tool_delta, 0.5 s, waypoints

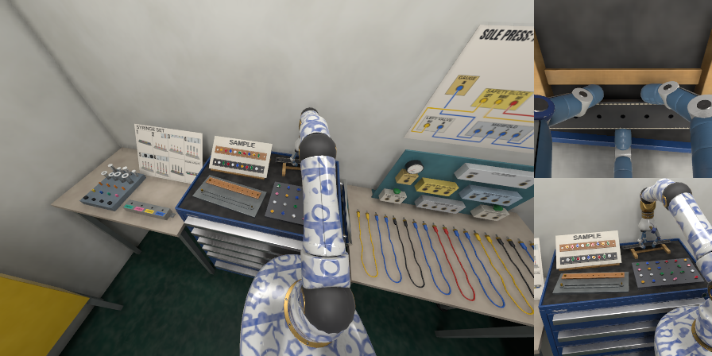R 175 622 674, 1 100 1, -80 0 60, 45, tips 0 -30 146, 26 13 145, -29 17 146. Base. Camera 1605, 0 74 67, 100 0 0

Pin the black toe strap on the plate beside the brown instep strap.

R586487457500500500485t500503499i495499499m507496498 B500500500
